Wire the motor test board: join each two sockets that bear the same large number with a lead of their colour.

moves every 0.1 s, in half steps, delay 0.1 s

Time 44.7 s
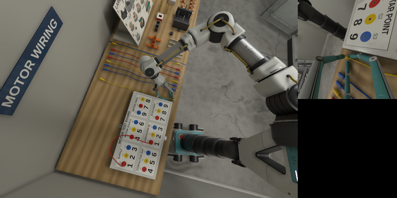C574 R560708308564564459445576534019t500484700i514508700m487508699e588611359

R505498513500462500500
R504498511502466500500
R504498509502474500500
R503502505502482500500
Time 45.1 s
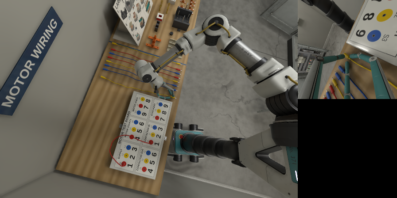C574 R561708312572564473440576522020t500484700i515507700m486508699e584612356

R503504503500488500500
Ri499502500
Ri499503500m499502501
hold
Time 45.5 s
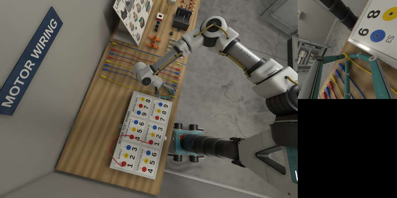C574 R561709313573564476439577519018t500484700i514506699m487506699e582612355

Ri499504500
Ri500505500m498503502
Rt500496500i487494497m512494498
Ri478489491m521489491
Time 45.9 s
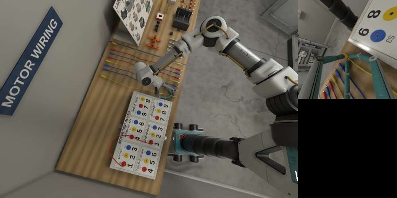C574 R561709313573564477439577519015t500483700i511506698m489505699e582612355

R502500498
Ri485496493m516495492
Ri486501495m515501495
hold
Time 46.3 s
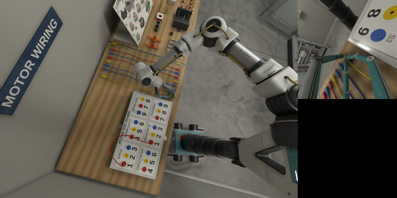C574 R562709313573564477439577519010t500480700i507500696m493499696e582612355

hold
Ri485498495m514498495
hold
hold
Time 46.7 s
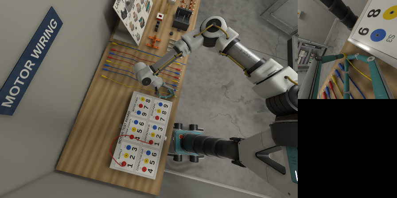C574 R561709313573564477439577519010t500480700i507501696m493500697e582612355

R501482496
R499464494
R496430489502500502500
R494404482501498504500e511452515
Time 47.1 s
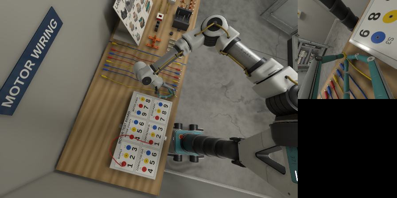C574 R561702312572565477438576519010t500480700i507501696m493500697e583610356

R484374470504498511500
R474360453506494520500
R464358433509492533500
R455368416511488541500
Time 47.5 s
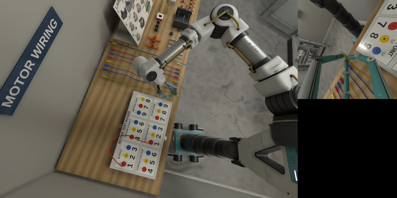C574 R555680304563575482427566520010t500480700i507501696m493500697e586599359

R448386402513488552500
R442402393514486556500e481442484
R437420386513486562500e473444475
R434434381511484562500
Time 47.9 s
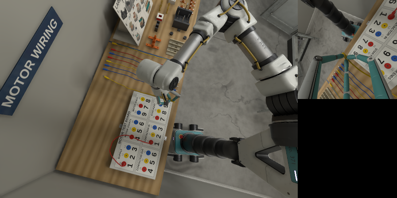C574 R544666290539592493410540518010t500480700i507501696m493500697e583589356

R433446379508484563500
R433456377507484563500
R431466376504484564500
R431474376504484564500e450480450
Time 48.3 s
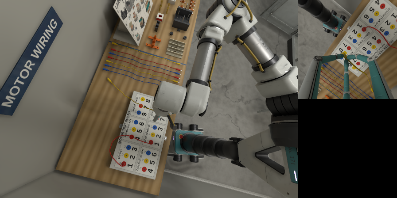C574 R528659267498600501400498509010t500480700i507501696m493500697e574582348

R431480376502484566500
R431486376500484566500
R431492376498484565500
R427496377498484563500
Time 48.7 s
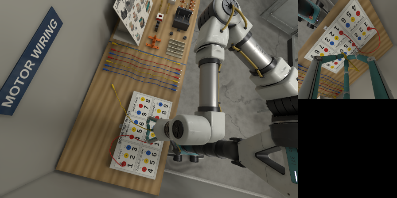C574 R514656249466594501406466500010t500480700i507501696m493500697e563581336

R423504374497486559500e438536419
R421514374497488552500e439540413
R428542382497490542500
R438574400497492532500
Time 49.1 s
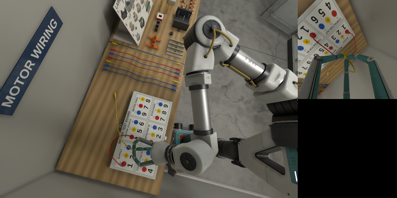C574 R497659225437577496423437494010t500480700i507501696m493500697e552588320

R459608436e472590449
R480628471498496510500e488590473
R495620493e498580489
R504600501e502566498
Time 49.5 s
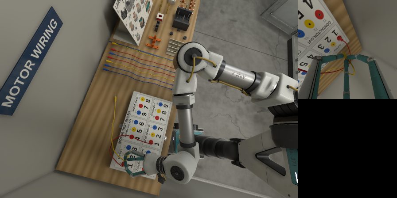C574 R493677219432574494427432493010t500480700i507501696m493500697e548602312

R502566500500500502500e503548497
R502544500e503530503
R502524498
hold
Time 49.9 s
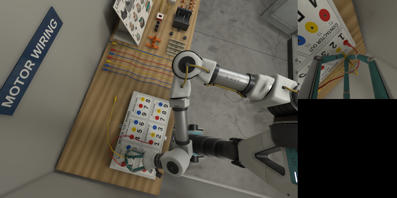C574 R493687219432573494427432493010t500480700i507501696m493500697e548609311

hold
R500498498
hold
hold
R502504498505500505500
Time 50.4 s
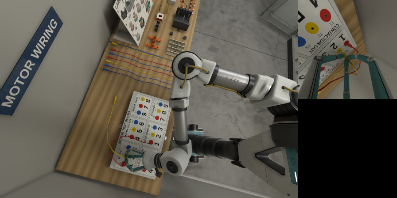C574 R493688219432573494427432493010t500480700i507501696m493500697e548609311

R502510498508500510500
R502516498508500510500
R503514497
R503512497
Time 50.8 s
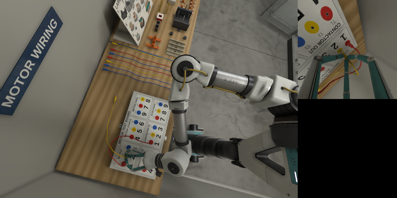C574 R493690219429570496431429491010t500480700i507501696m493500697e547611308

R504510499
R504508499
hold
R502502498
